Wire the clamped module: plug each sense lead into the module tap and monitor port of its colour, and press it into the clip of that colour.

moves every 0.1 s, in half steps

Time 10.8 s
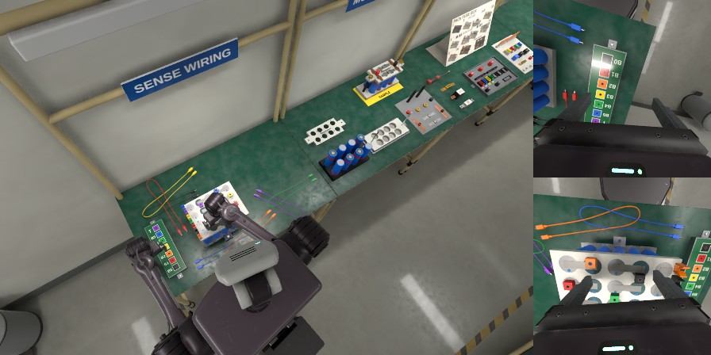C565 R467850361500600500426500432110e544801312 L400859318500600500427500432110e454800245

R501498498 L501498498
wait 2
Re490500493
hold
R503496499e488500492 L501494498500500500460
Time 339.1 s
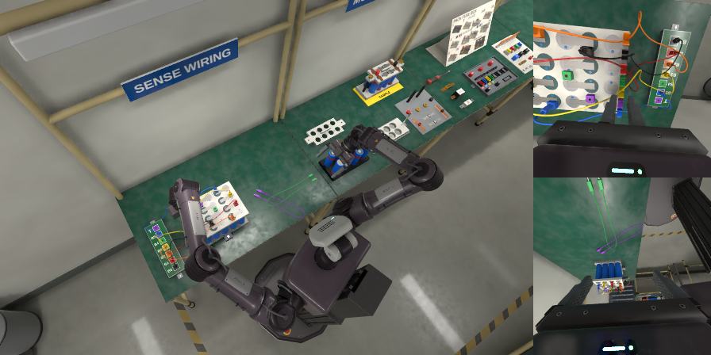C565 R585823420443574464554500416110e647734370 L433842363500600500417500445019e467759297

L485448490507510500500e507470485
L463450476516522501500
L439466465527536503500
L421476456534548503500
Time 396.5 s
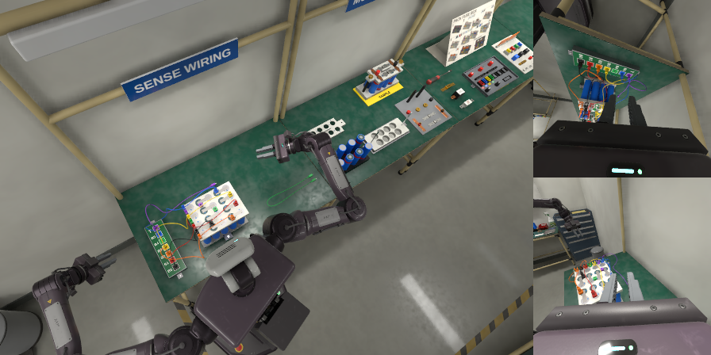C565 R506799419407534487486500599018e598783355 L365838314543572555421500562022e387769222

B500475487
B500467481
L508496505500500500500 B500459476
B499453473
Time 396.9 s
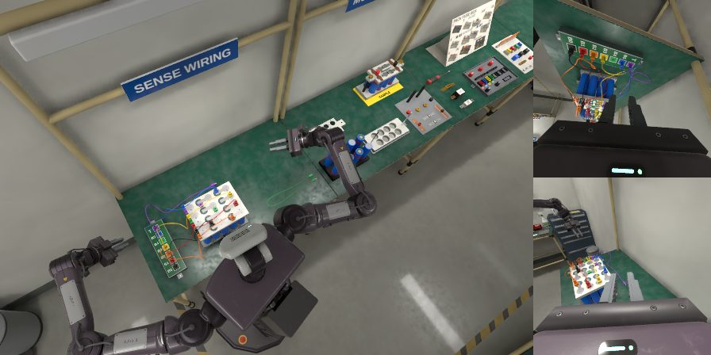C565 R520799428406534492491500600018e610783361 L375838330545572553424500565022e393770240

B499448471
B499443468
B499440466
B499439465
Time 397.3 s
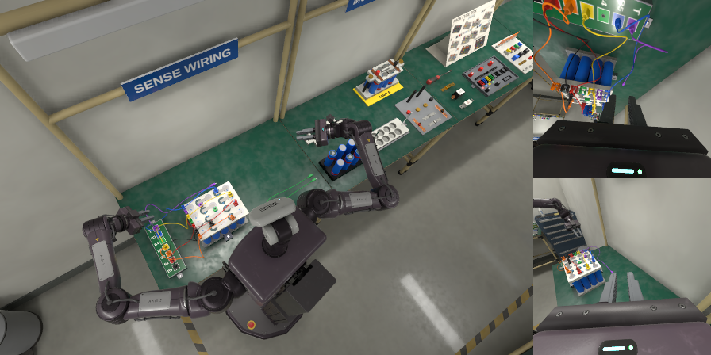C565 R554799447406534501502500600018e634783369 L399838365551572548432500573022e406770270

B499439465
B499439466
B499442468
B499446470
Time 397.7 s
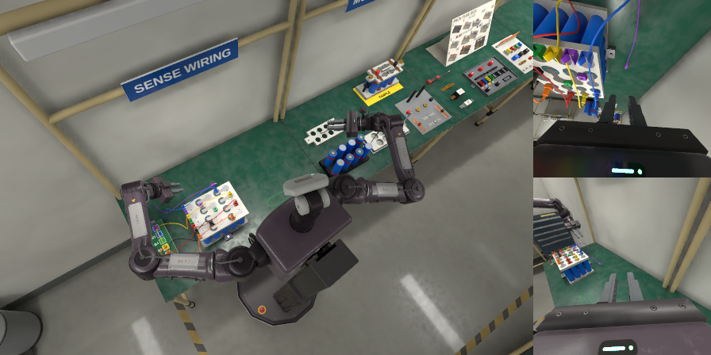C565 R589800462407534511512500599018e660783376 L426837397555572542440500580022e423770301

B499452472
B499458475
B500465479
B500472485
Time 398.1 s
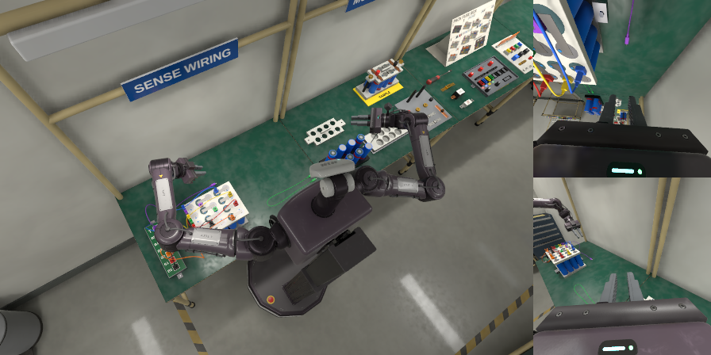C565 R615800470408534518519500598018e679783379 L448837418558572538446500584022e437770322

B500481490
B500490494
hold
hold
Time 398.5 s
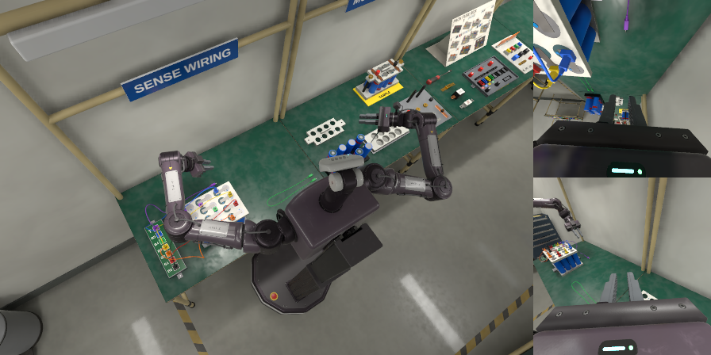C565 R623800472408534520522500598018e685783380 L454837423559572536448500585022e441770328

hold
hold
hold
hold
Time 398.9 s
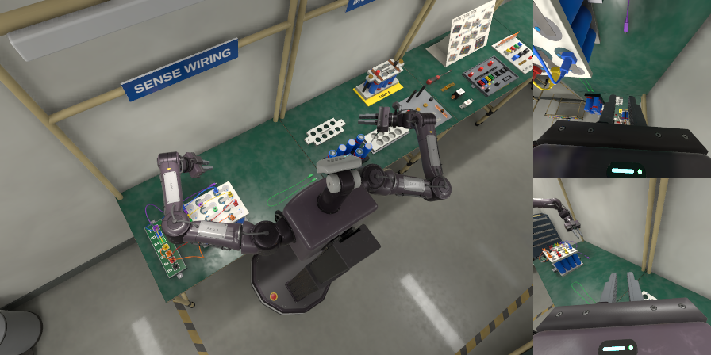C565 R622800472408534520522500598018e685783380 L454838423559572536448500585022e441770328

hold
hold
hold
L499496497
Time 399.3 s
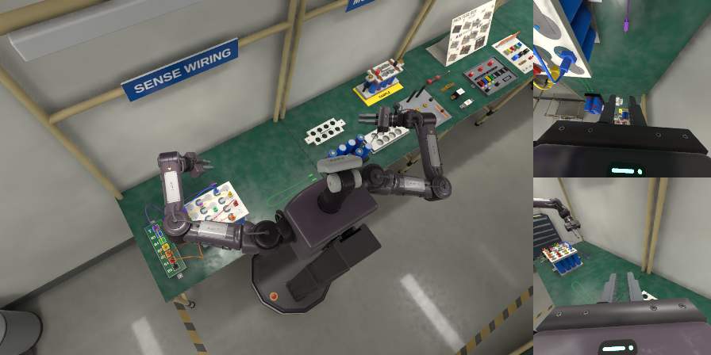C565 R622800472408534520522500598018e685783380 L454838423559572536448500585022e441770328

L499502497
L499546497
L499598497
L499624497
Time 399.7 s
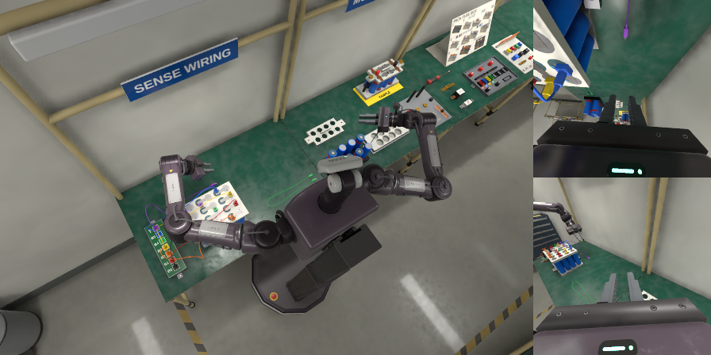C565 R622800472408534520522500598018e685783380 L454848423559572536448500585022e442774330

L499624497
L499614497
L499600497
L500576496
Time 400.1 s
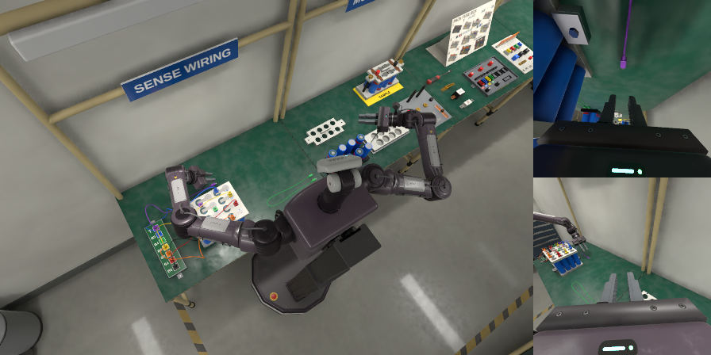C565 R622800472408534520522500598018e685783380 L453873423560572536448500585022e445785338

L500550496
L499524497
hold
hold
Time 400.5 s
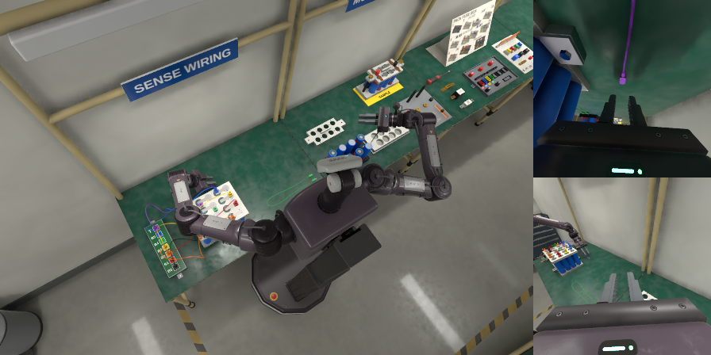C565 R622800472408534520522500598018e685783380 L454880423559572536448500585022e447788340

hold
hold
L500498500
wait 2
L501498498
hold
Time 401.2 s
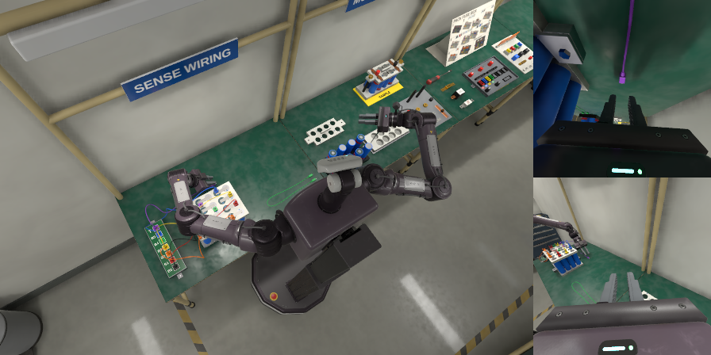C565 R622800472408534520522500598018e685783380 L454880423559572536448500585022e447788340

hold
L497514493
L493528488
L495534490
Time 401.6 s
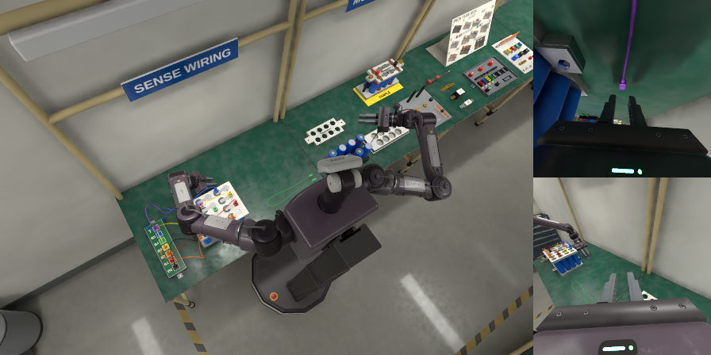C565 R622800472408534520522500598018e685783380 L453883422559572536448500585022e447790341

L495532492500498500500
L499528494
L499522494500500500478
L499510497
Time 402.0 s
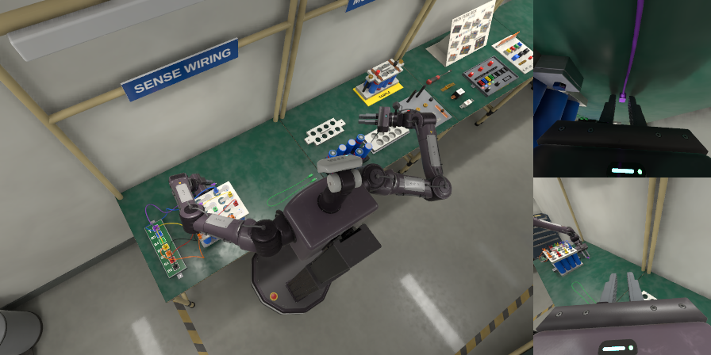C565 R622800472408534520522500598018e685783380 L452890421559572537447500585022e449793344

hold
hold
hold
hold
L499494497
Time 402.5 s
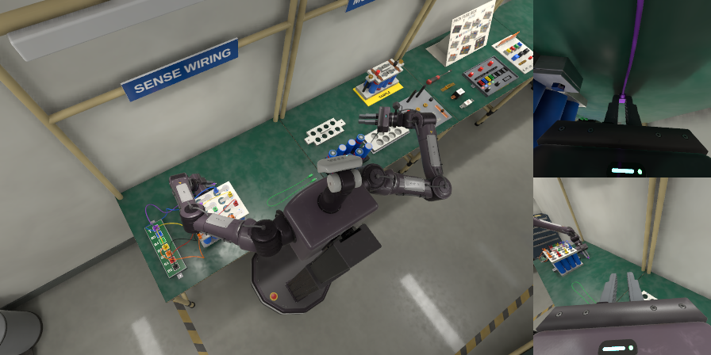C565 R622800472408534520522500598018e685783380 L452890421559572537447500585011e450793344

L499470497
L499438497
L499402497e473444461
L500378496500500500500
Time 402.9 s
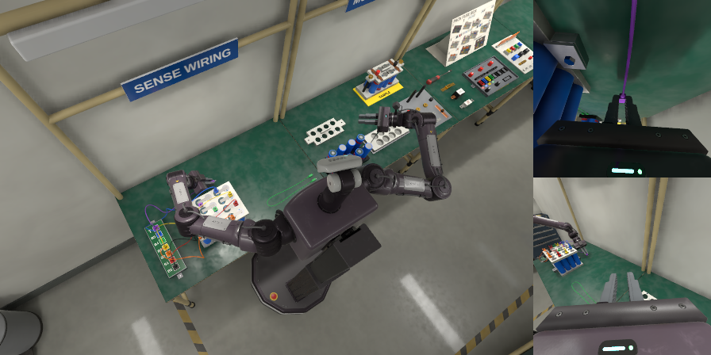C565 R622800472408534520521500598018e685783380 L452877421559572537447500585011e445786338

L495368492502498501500
L489368484503496502500
L474378467508492503500
L457390448511488505500
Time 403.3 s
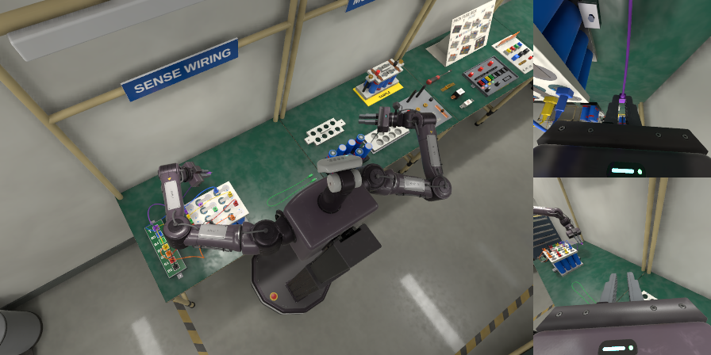C565 R622800472408534520522500598018e685783380 L449849418555572541444496583011e441774322

L440406430515482507500
L431418419518478509500
L427426414520476510500
L425428413521476511500
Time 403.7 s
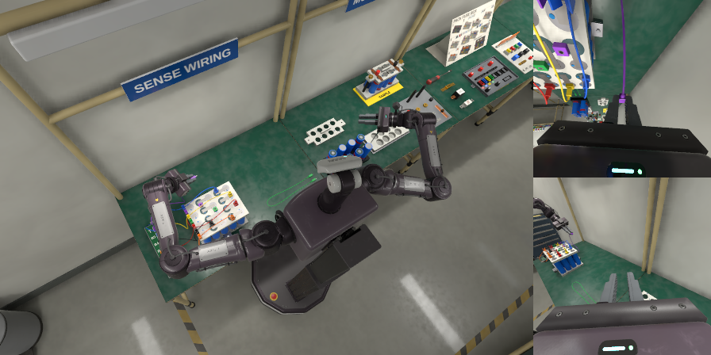C565 R622799472408534520521500598018e685783380 L437833404544570556434484573011e445769296

L424428415521478511500
L427428414520478510500
L427428414521478509500
L427426414523478508500e546500432
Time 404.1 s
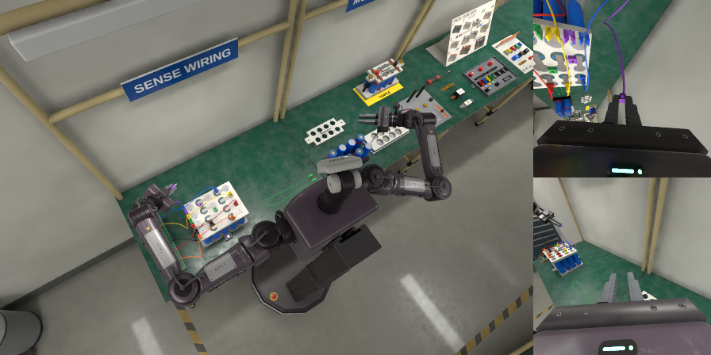C565 R622799472408534520521500598018e685783380 L418815383525562574423466554011e455766276

L427424414524478506500e545508446
L425424413524480506500
L426426412526480505500
L428424413527480506500
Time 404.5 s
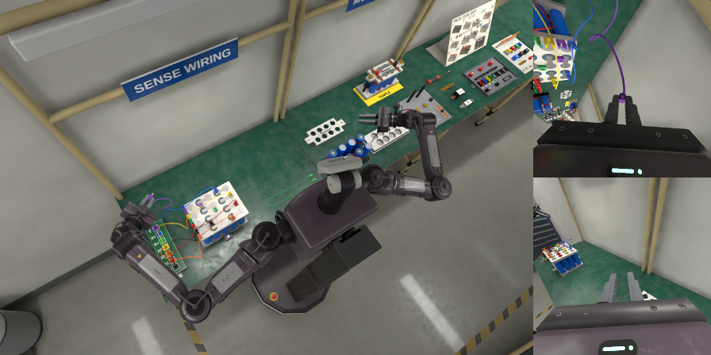C565 R622799472408534520522500598018e685783380 L404801366512549586419455537011e464767266

L428424413527480506500
L428426413526482505500
L437440421521486504500
L452464438515494507500
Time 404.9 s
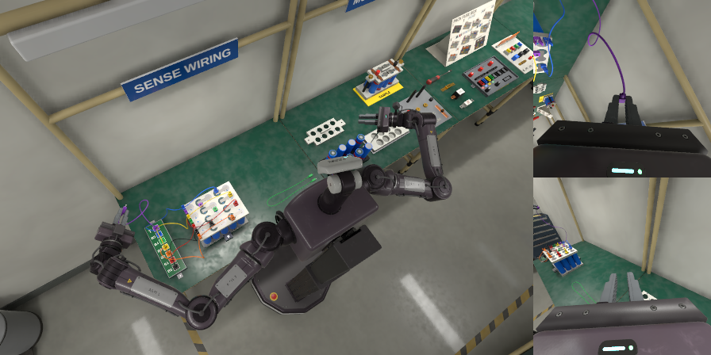C565 R622799472408534520522500598018e685783380 L386783345496530595417447514011e468767263

L481502471503506507500e480490516
L507536500491518506500e469482525
L518552512485524505500
L521554511482524505500
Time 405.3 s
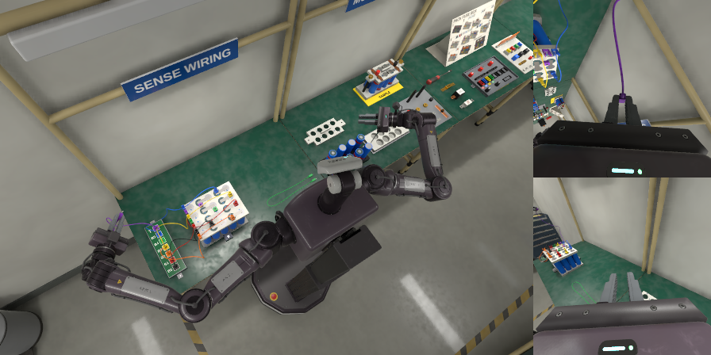C565 R622799472408534520522500598018e685783380 L385789342505533594421443524011e462762268

L521554511484522506500
L519548508487520506500
L517546506488520504500
L517546506486518503500
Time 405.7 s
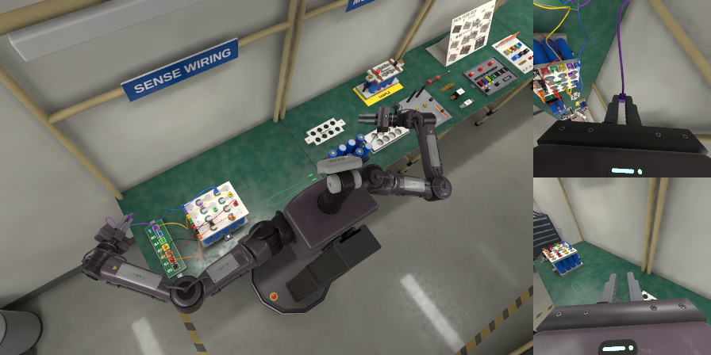C565 R622799472408534520522500598018e685783380 L388800345518543588429444542011e457756275

L517548506486518503500
L517546506487518506500e492474519
L522554510485522505500e489474524
L528562511482524505500
